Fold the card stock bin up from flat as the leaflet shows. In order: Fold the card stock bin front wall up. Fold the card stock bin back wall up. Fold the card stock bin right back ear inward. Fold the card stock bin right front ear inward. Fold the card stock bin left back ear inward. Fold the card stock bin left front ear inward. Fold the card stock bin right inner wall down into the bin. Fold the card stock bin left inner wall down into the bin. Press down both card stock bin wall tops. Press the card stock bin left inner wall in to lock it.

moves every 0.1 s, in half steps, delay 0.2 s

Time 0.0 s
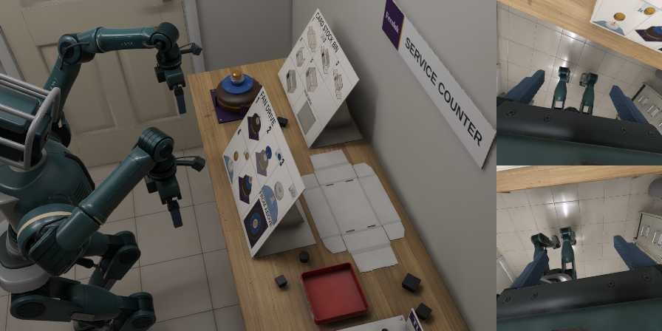C548 R446760455500600500534500406110e395730405 L442759555500600500533500406110e372724575

hold
R500498500 L500496500
R500490500e500490500 L500490500e500490500
R500478500e500478500 L500480500e500476500
R500468500e500466500 L500468500e499466501
R500460500e500460500 L500460500e500460500
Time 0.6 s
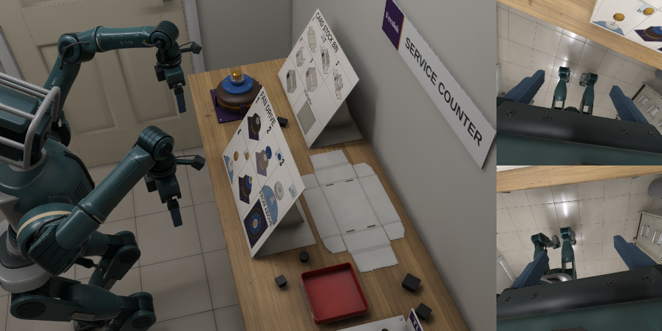C548 R446758455500600500534500406110e395728405 L442757555500600500533500406110e372722575

R500452500e500456503 L500452500e501458499
R500448500e499454504 L500448500e501458496
R500454500e500456503 L500452500e501458499
R500456500e500458500 L500456500e500458500
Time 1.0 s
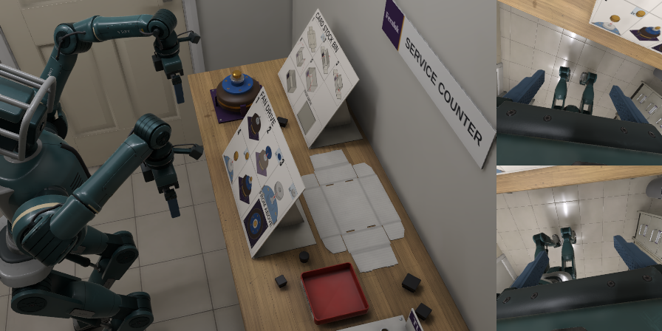C548 R446749455500600500534500406110e395721406 L442748555500600500533500406110e372715575

R500456500e500458500 L500458500e500458500
R500460500e500458500 L500460500e500458500
R500462500e500460500 L500460500e500458500
R500458500e500460500 L500458500e500460500
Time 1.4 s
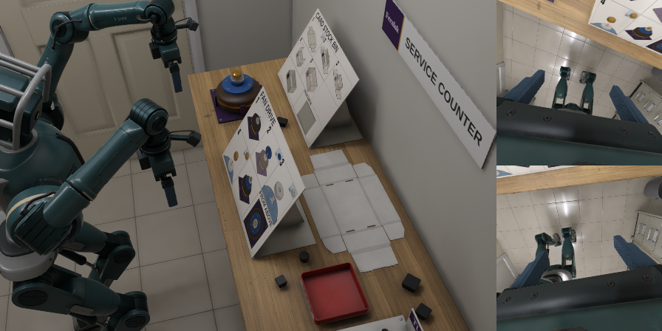C548 R446739455500600500534500406110e395711406 L442738555500600500533500406110e372706574

R500460500e500460500 L500460500e500460500
R500462500e500460500 L500462500e499460501
R500462500e500460500 L500462500e500460500
R500460500e500460500 L500458500e500460500
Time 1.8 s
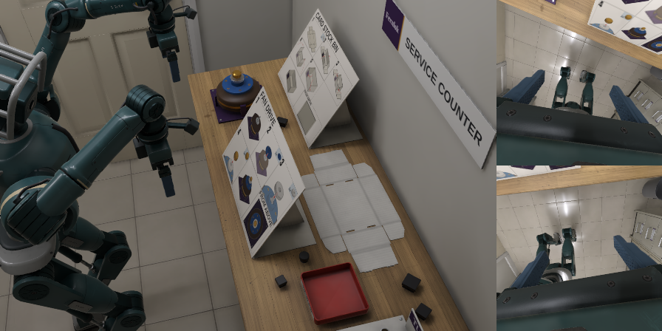C548 R446730455500600500534500406110e395702406 L442729555500600500533500406110e372697574

R500458500e500460500 L500458500e500460500
R500460500e500460500 L500460500e500460500
R500462500e501460499 L500464500e500460500
R500462500e501460499 L500462500e500460500
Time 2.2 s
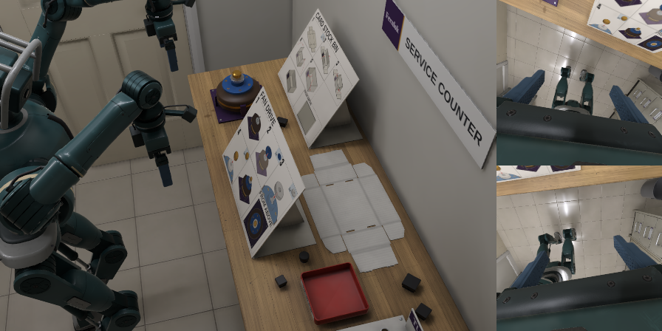C548 R446721455500600500534500406110e395694406 L442720555500600500533500406110e372688574

R500460500e500460500 L500460500e500460500
R500460500e500460500 L500460500e500460500
R500462500e500460500 L500462500e501460501
R500468500e500462497 L500468500e499460504
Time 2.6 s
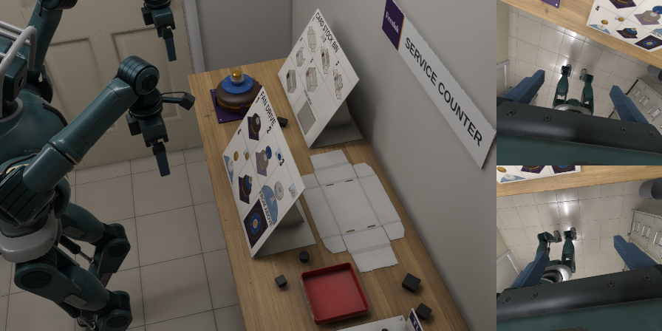C548 R446712455500600500534500406110e395683406 L442710555500600500533500406110e372677574

R500478500e500470494 L500478500e499464504
R500490500 L500488500e499480501
hold
hold
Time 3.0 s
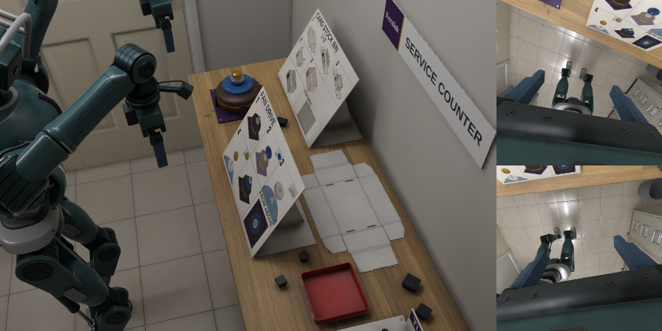C548 R446707455500600500534500406110e395676405 L442705555500600500533500406110e372670575

hold
hold
R500498500
B503499499
B510497498
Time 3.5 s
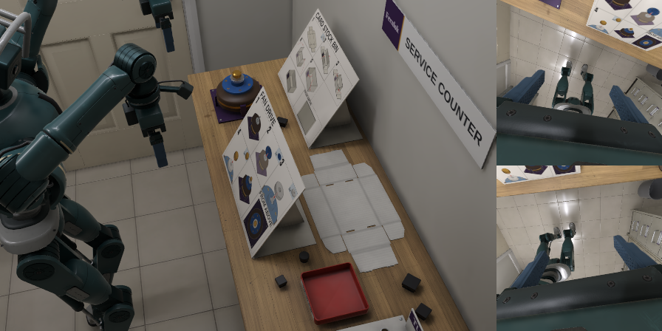C548 R446707455500600500534500406110e395677405 L442705555500600500533500406110e372670575

B519494496
B529491493
B538488491
B546485490
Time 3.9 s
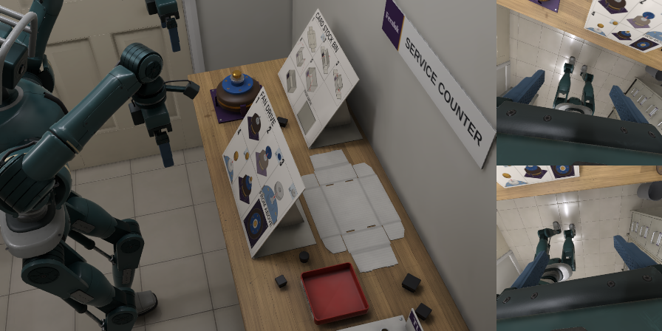C548 R451706454500600500533500406110e399676405 L447705554501600500533500405110e377670575

B552483489
B557481487
B561480486
B563479485
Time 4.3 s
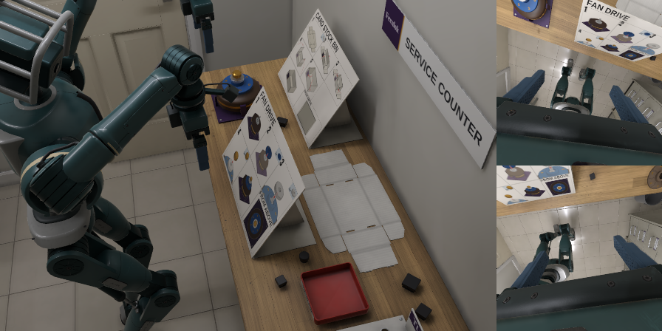C548 R475707451500600500529500404110e422676403 L475705550501600500529500404110e407670574

B564479485
B563479486
B561480486
B557481487
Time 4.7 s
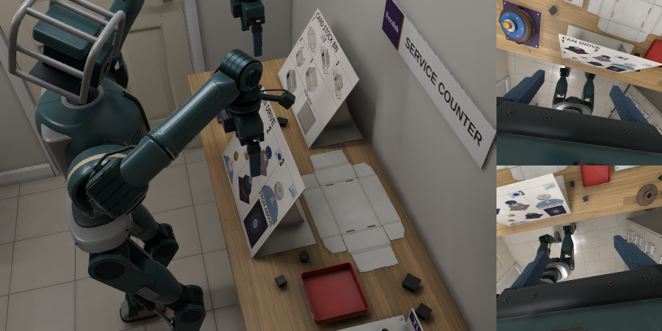C548 R499707445500600500525500403110e441676400 L503705545500600500525500403110e431670571

B552483488
B546485489
B539488491
B530490493
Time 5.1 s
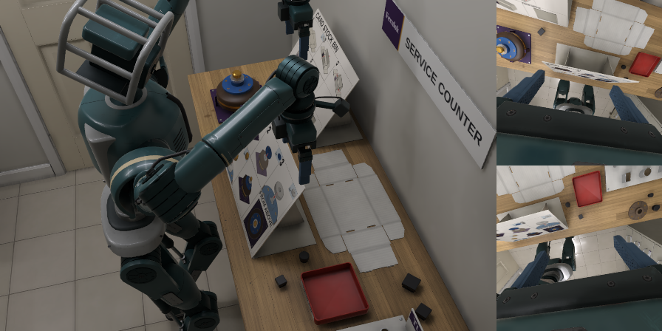C548 R522707439500600500522500402110e463676396 L531705539500600500521500402110e461670568

B521493495
B511496497
hold
hold
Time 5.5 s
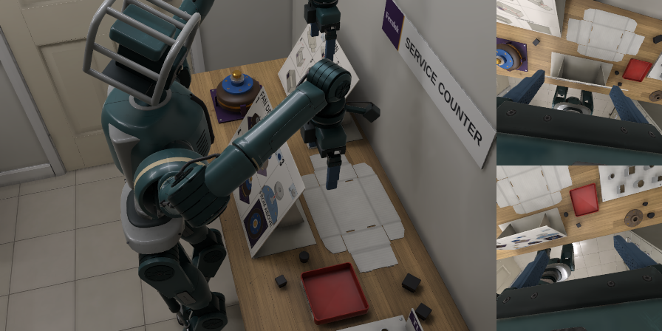C548 R534707436500600500520500402110e476676394 L544705535500600500519500402110e477670565

hold
hold
hold
hold
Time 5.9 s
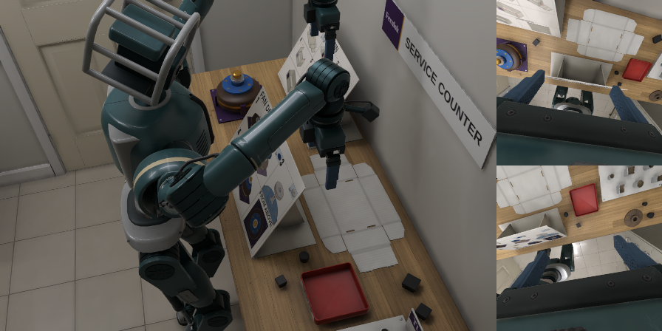C548 R533707436500600500520500402110e476676394 L543705535501600500519500402110e478670565

R497498497
R499498493501502499500
R497498486
R496496482503504497500e484504490
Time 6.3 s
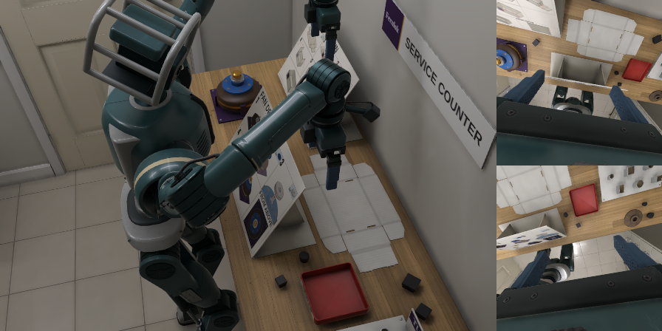C548 R533706435500600500519500402110e476677394 L544705535501600500519500402110e478670565

R491494477503506497500e479504487
R490494473503506497500e477508483
R489494466506506497500e476510479
R487494462507508496500e472514478
